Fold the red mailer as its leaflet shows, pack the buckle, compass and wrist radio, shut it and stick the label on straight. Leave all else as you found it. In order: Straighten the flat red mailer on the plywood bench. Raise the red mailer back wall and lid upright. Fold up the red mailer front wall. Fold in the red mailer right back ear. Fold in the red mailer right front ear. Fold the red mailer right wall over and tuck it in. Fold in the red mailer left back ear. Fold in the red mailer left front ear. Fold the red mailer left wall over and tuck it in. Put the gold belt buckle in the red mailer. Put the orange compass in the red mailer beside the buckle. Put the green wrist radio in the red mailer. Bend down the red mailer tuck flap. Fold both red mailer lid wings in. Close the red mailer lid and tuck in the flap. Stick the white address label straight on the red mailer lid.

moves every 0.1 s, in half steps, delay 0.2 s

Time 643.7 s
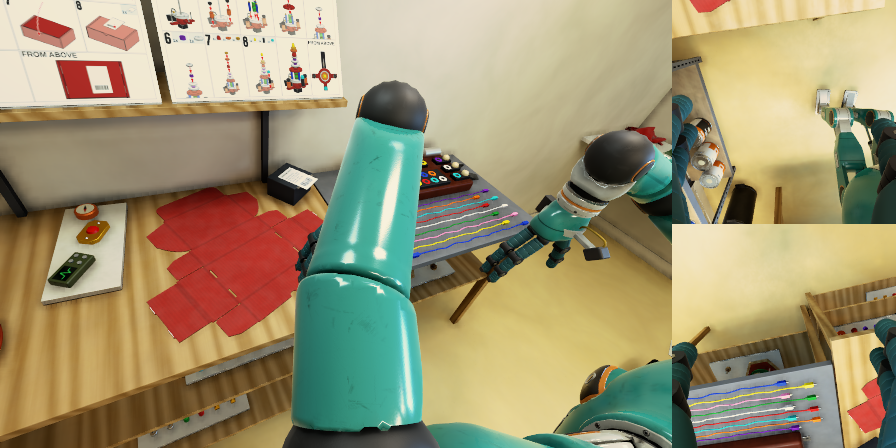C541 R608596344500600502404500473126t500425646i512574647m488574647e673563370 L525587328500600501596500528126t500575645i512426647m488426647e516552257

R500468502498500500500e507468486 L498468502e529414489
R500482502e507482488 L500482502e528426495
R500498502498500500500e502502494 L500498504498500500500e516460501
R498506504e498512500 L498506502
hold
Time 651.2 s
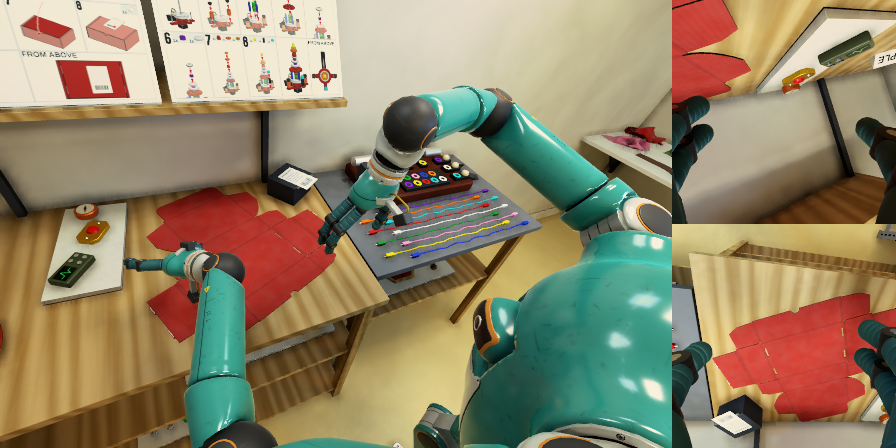C541 R528600358484598510418492443106t500438646i512561647m488561647e589551403 L428642365426547548435469431106t500562646i512439647m488439647e495608267

R467550598505534526500t500501499i500496499m500496499e532548536 L489524487t500494500i500511500m500511500
R467550598503534528500t500502499i500497499m500497499e534544532 L491524488t500493500i500509500m500509500
R465548598503534530500t500506500i500497500m500497500e533540528 L489522489500502500500t500492500i500504500m500504500
R465548598501532530500t500516501i500488501m500488501e531540524 L490520493t500492500i500503500m500503500
R467552600499532530500t500501500i500498500m500498500 L490526493t500501500
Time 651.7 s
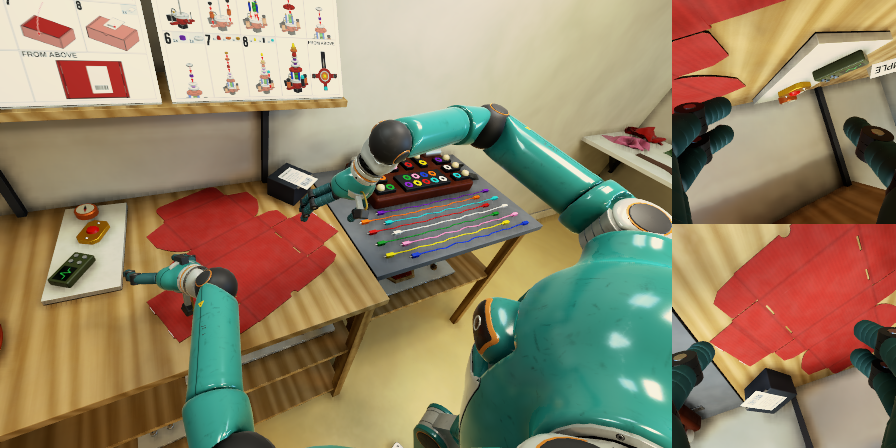C541 R517613385466591522408472472102t500439646i512558647m488558647e598562413 L425648362426547549435469431081t500553646i512455647m488455647e495610265

R465550600500532532500i500503500m500503500 L488522497t500494500i500509499m500509499
R465550598500530532500 L488520499t500497500i500501500m500501500
R465550598498528532500 L488518501t500495499
R465550598496528534500 L488518503
R465550598494528536500e514552503 L490516504
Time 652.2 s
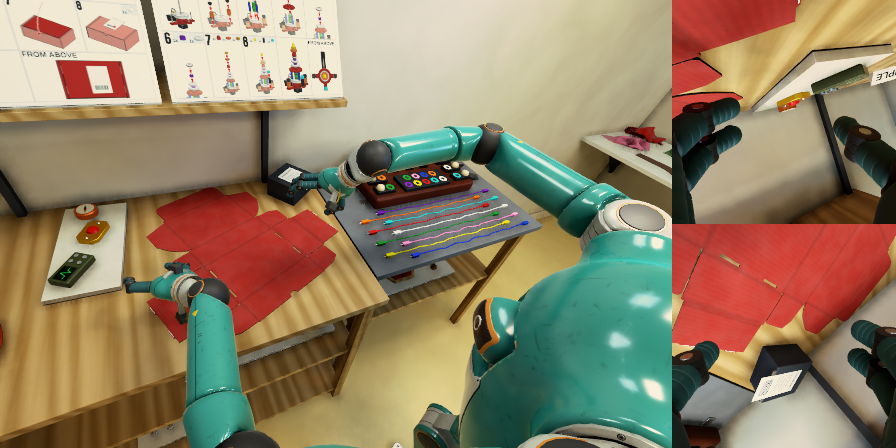C541 R507627411449579533415447499098t500442646i512557647m488557647e606574418 L422654361427547549434469432069t500546646i512459647m488459647e496612266

R465550598494526536500e508552498 L490516504
R465550598492524536500 L488514505
R465550596492522536500 L490512506
R462554588492520532500 L490514508
R462558576493516526500 L490514506
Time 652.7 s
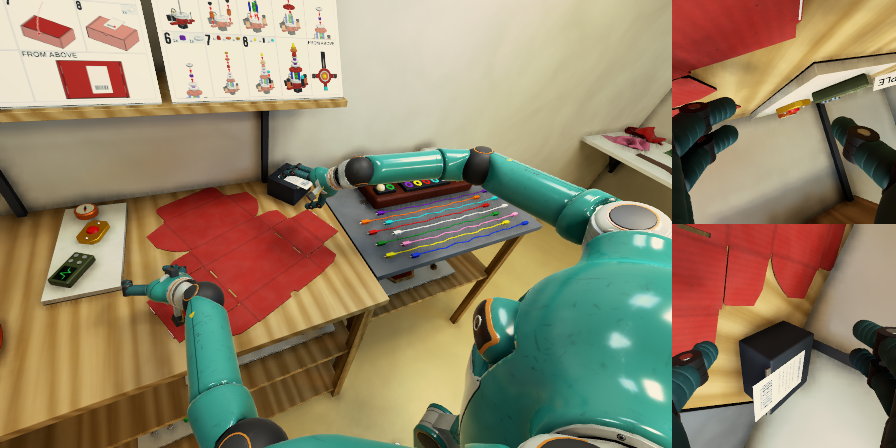C541 R497640438435564542439424522099t500441646i512558647m488558647e608589418 L419658362427547549434469431070t500544645i512457647m488457647e498613270

R461560554497508516500 L490512506
R464556534498504508500 L490512506
R475532515
R490510504
L500500498
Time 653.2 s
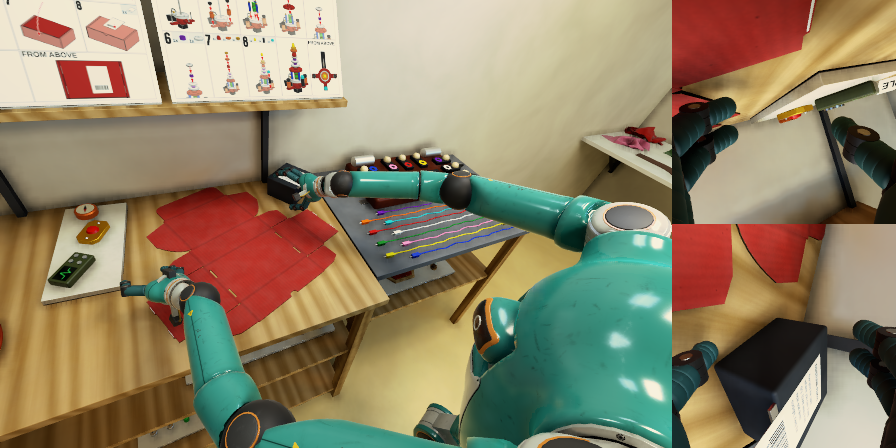C541 R487655454430555546455416531099t500441646i512558647m488558647e598602408 L416661364427547549434469432070t500544645i512457647m488457647e499614275

hold
hold
hold
R498506498 L498506500
R498518498 L498516500500498498500
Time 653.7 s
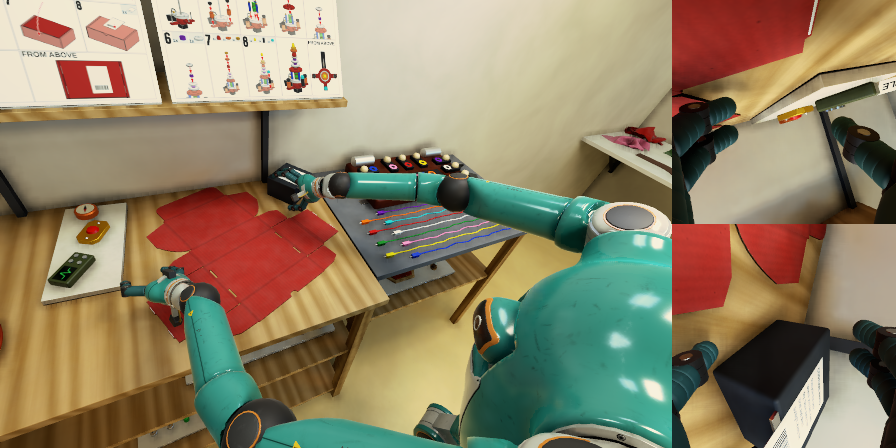C541 R486655455430554546455416531099t500441646i512558647m488558647e596602406 L416662364427547549434469431070t500544645i512457647m488457647e500614275

R498526498 L500524502
R498528496502498500500 L502526502498500498500
R500524490 L506520498i500498500
R503516486500500500500t500494499 L512516493i500495500
R503508480t500489499 L518512491i500493500
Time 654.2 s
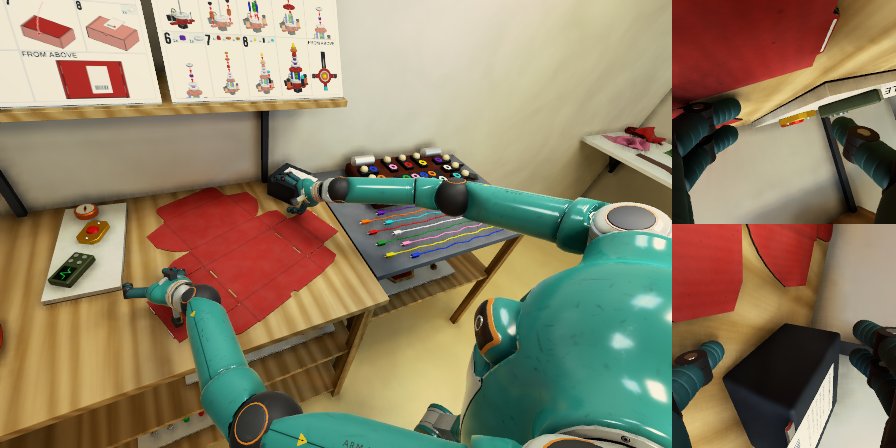C541 R486659454430554546455416530093t500448646i512558647m488558647e594604404 L417664364427547549434470431068t500544645i512462646m488457647e501614278

R503504476t500486499 L522510491i500490501
R511506471496500494500t500484498 L525508485i500489501
R524510463487500483500t500483498 L529506477498500498500i500487501
R534512456481502475500t500482497 L530504468496500496500i500487500
R538512452479500471500t500481496 L532506466494500494500i500488500
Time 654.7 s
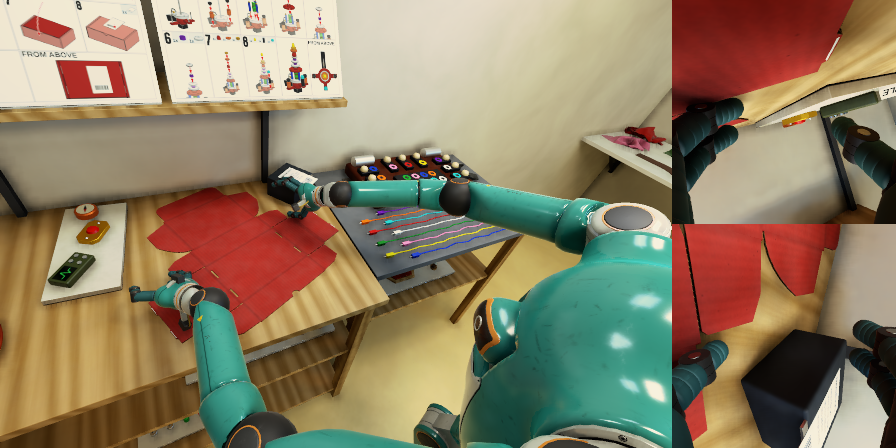C541 R488659448431557545453418532091t500449647i512558647m488558647e598606407 L422664362427548549434470431067t500544645i512462646m488457647e500616273

R540514450478500469500t500480496 L531506470490500491500i500489500
R541514448481500471500t500481496 L529506477487502487500
R543512446485500479500t500482496 L527508481483504487500
R547510444491500488500t500483496 L523508485482506491500
R549510439 L521508489480508493500
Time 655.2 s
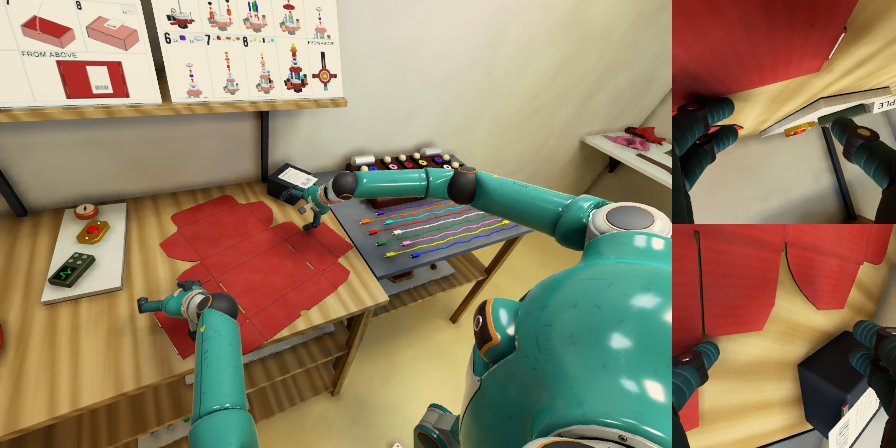C541 R499660435448578535435438544100t500441645i512558647m488558647e602600412 L429663355431556546432471433071t500544645i512456647m488457647e498615262

R551510439498500498500t500489497 L520508491480510495500
R549510439t500491498 L520508491480512495500i500493499
R547508440t500493499 L518508491480512497500
R547508438t500494499 L516508493480512499500
R547508438t500495499 L514508493480512499500
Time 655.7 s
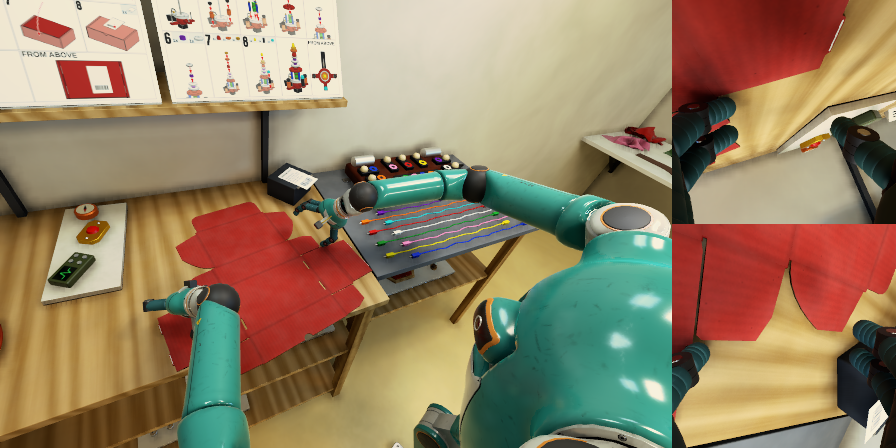C541 R512660420451581532433441545105t500435644i512558647m488558647e612601417 L434663353437566541425465443070t500544645i512457646m488457647e495610260

R547508438t500496499 L514508493482514499500i500491500
R547508436t500497500 L512508493482514499500
R545508438t500498500 L510508494482514501500
R541508444t500498500 L508508494482514501500i500491501
R534508452 L508508492484514501500
